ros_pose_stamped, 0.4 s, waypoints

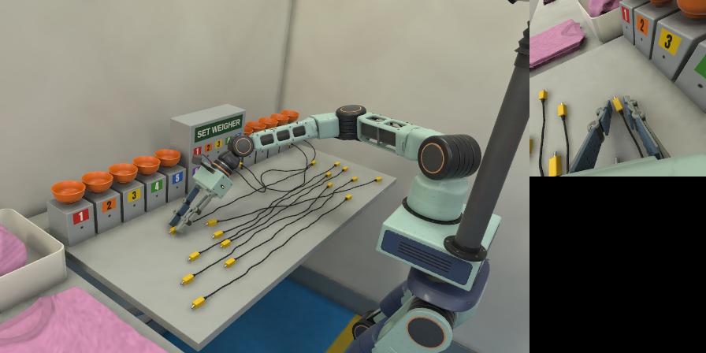R 613 306 848, 16 69 -70, 97 -24 -1, 28. Camera -142 1078 1518, 49 -76 -42, -81 -58 11
pose: {position: {x: 0.6135, y: 0.3065, z: 0.8475}, orientation: {x: -0.727, y: -0.568, z: -0.301, w: 0.241}}
gripper: {position: 0.0279}

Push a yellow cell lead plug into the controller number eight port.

pose: {position: {x: 0.6131, y: 0.3062, z: 0.8475}, orientation: {x: -0.727, y: -0.568, z: -0.301, w: 0.241}}
gripper: {position: 0.0000}
